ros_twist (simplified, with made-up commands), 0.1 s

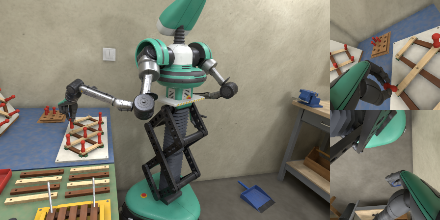R -55 -261 -18, -94 -18 -28, 29 -4 -95, 96, tips 15 -12 123, 21 106 124, 4 106 125, -13 107 122, -28 104 102. L 227 553 101, -2 2 -100, -100 0 2, 12, tips 15 -33 124, 23 -59 125, 6 -60 125, -10 -43 56, -22 -42 51. Base. Camera -808 957 557, 64 -69 -34, -71 -70 9

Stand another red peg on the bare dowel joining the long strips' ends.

right_twist: {linear: {x: 0.000, y: 0.000, z: 0.000}, angular: {x: 0.00, y: 0.00, z: 0.00}}
right_gripper: {position: 0.096}
right_thumb: {thumb_x: 0.000, thumb_y: 0.000, thumb_z: 0.000}
right_index: {index_x: 0.000, index_y: 0.000, index_z: 0.000}
right_middle: {middle_x: 0.000, middle_y: 0.000, middle_z: 0.000}
right_ring: {ring_x: 0.000, ring_y: 0.000, ring_z: 0.000}
right_little: {little_x: 0.000, little_y: 0.000, little_z: 0.000}
left_twist: {linear: {x: -0.007, y: 0.003, z: -0.018}, angular: {x: 0.01, y: -0.02, z: 0.04}}
left_gripper: {position: 0.000}
left_thumb: {thumb_x: 0.000, thumb_y: 0.000, thumb_z: 0.000}
left_index: {index_x: 0.000, index_y: 0.000, index_z: 0.000}
left_middle: {middle_x: 0.000, middle_y: 0.000, middle_z: 0.000}
left_ring: {ring_x: 0.000, ring_y: 0.000, ring_z: 0.000}
left_little: {little_x: 0.000, little_y: 0.000, little_z: 0.000}
cmd_vel: {linear: {x: 0.000, y: 0.000}, angular: {z: 0.00}}
